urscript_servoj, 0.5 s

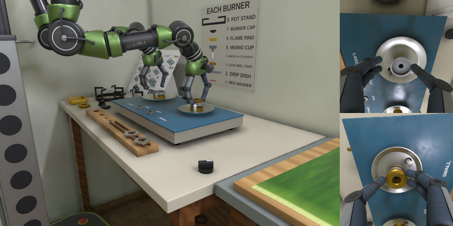R joints 32 -10 107 17 -61 153, 421 -396 929, 0 0 -100, -99 14 0, 43, tips 0 -31 145, 12 29 147, -12 29 146. L joints -45 9 89 -22 -63 -145, 460 -112 944, 0 0 -100, 97 -25 0, 61, tips 0 40 145, 12 -38 147, -12 -38 147. Torso joints 782. Base. Camera -264 -991 1131, 65 71 -27, 73 -69 -3
servoj([0.5503, -0.1768, 1.8725, 0.3025, -1.0613, 2.6663]) # right
rq_move(168) # right
set_thumb([0.000, -0.031, 0.145]) # right
set_index([0.012, 0.029, 0.147]) # right
set_middle([-0.012, 0.029, 0.146]) # right
servoj([-0.7929, 0.1537, 1.5522, -0.3808, -1.1060, -2.5352]) # left
rq_move(131) # left
set_thumb([0.000, 0.040, 0.145]) # left
set_index([0.012, -0.038, 0.147]) # left
set_middle([-0.012, -0.038, 0.147]) # left
set_torso([0.782])
set_base([0.000, 0.000, 0.0000])

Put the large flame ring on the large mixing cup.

servoj([0.4368, -0.1303, 1.9400, 0.2664, -1.1655, 2.7297]) # right
rq_move(157) # right
set_thumb([0.000, -0.032, 0.145]) # right
set_index([0.012, 0.032, 0.147]) # right
set_middle([-0.012, 0.032, 0.146]) # right
servoj([-0.7154, -0.1869, 1.9313, -0.5079, -1.2574, -2.2985]) # left
rq_move(130) # left
set_base([0.000, 0.000, 0.0001])
